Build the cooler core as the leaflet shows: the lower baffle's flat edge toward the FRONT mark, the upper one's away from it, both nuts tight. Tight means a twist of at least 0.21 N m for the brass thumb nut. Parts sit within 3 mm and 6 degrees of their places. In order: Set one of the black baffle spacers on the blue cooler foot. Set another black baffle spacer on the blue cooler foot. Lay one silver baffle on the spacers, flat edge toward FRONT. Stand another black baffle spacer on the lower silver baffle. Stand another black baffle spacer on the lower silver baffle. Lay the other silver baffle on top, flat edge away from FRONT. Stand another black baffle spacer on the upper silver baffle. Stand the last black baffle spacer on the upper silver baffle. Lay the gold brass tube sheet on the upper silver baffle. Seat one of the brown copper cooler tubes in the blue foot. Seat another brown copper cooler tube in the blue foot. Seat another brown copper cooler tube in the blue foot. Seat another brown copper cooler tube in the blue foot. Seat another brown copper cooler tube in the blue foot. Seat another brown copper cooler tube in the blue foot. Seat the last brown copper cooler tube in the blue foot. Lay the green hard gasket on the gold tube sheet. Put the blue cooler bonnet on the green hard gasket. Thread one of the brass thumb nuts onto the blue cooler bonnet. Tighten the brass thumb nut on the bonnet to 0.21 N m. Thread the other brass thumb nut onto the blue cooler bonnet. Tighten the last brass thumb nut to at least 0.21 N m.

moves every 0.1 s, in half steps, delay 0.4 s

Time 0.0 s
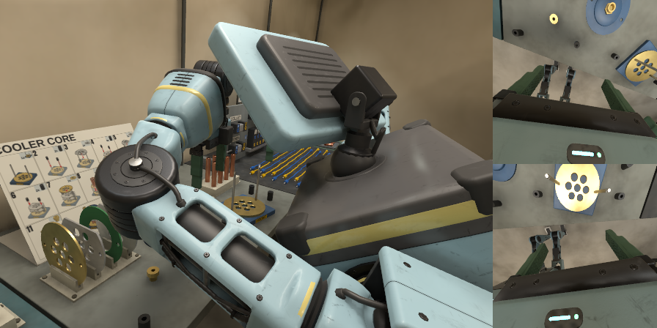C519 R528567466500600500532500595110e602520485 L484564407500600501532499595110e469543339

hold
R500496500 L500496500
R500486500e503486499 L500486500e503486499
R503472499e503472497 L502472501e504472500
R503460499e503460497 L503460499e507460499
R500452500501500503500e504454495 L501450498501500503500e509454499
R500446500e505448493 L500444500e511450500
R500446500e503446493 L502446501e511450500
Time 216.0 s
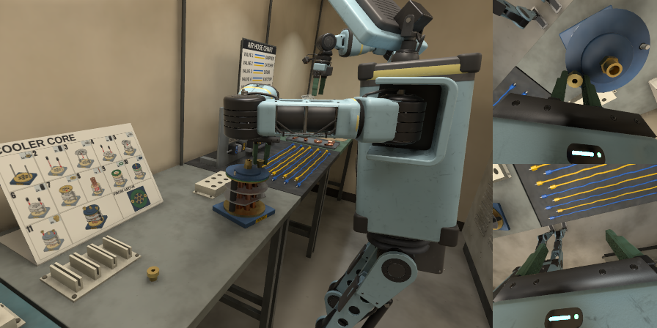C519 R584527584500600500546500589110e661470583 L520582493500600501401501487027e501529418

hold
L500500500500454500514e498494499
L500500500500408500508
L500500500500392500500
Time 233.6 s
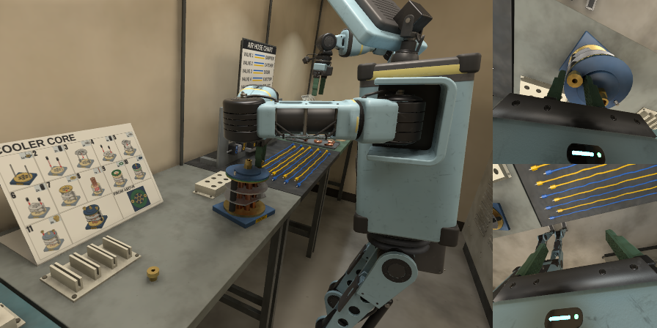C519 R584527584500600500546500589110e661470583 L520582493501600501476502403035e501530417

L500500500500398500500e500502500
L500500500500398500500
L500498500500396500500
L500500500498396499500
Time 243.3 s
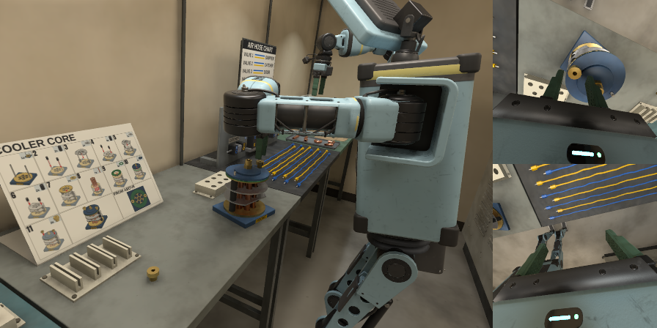C519 R584527584500600500546500589110e661470583 L520575493500600500465501406042e501527418

hold
hold
hold
hold
hold
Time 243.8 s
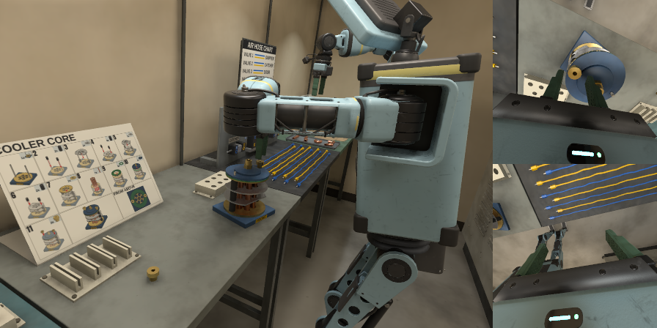C519 R584527584500600500546500589110e661470583 L520575493500600500465501406042e501527418

hold
hold
hold
hold
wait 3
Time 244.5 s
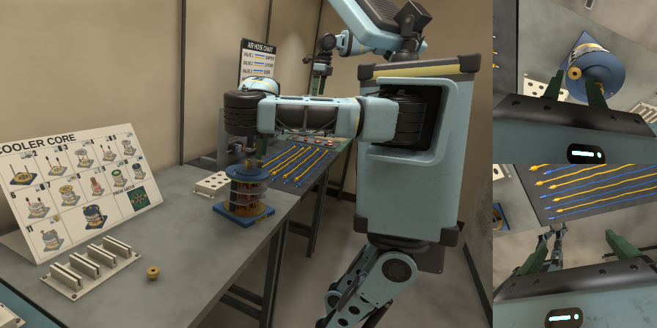C519 R584527584500600500546500589110e661470583 L520575493500600500465501406042e501527418

hold
hold
hold
hold
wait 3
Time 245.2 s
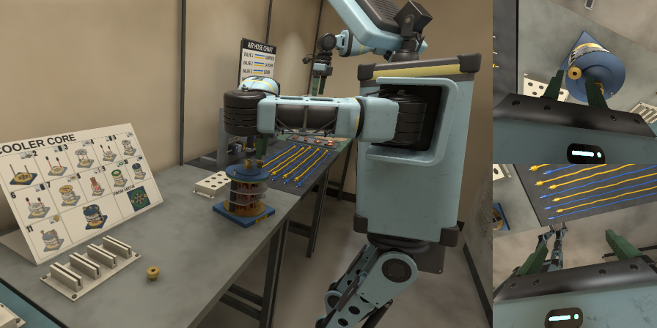C519 R584527584500600500546500589110e661470583 L520575493500600500465501406042e501527418

hold
hold
hold
hold
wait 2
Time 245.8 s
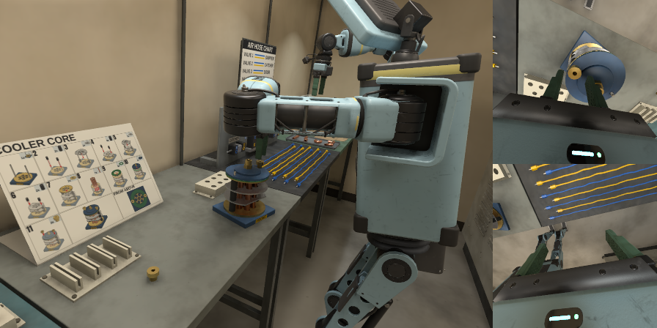C519 R584527584500600500546500589110e661470583 L520575493500600500465501406042e501527418

hold
hold
hold
hold
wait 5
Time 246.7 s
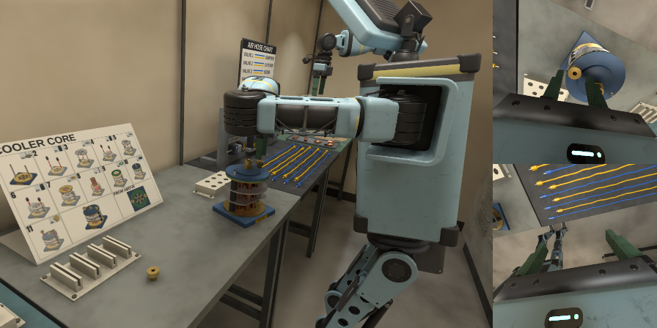C519 R584527584500600500546500589110e661470583 L520575493500600500465501406042e501527418

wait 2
L498484499
L496466494500498500500
L485450479500490500500
L474448459500480500500
L461474438500470500500
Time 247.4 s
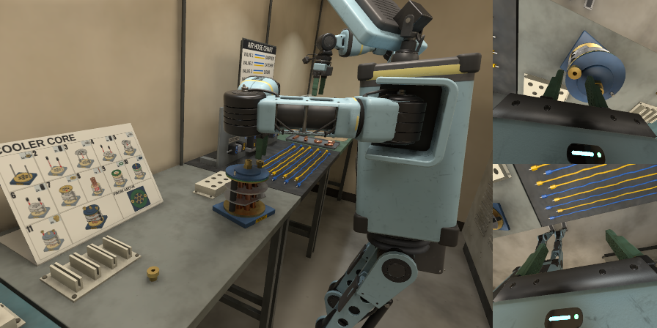C519 R584527584500600500546500589110e661470583 L520575493500600500465500406042e501527418

L453510424500466500500
L449532419500464500500e505512409
L450536421500462500500
L450538421498462499500
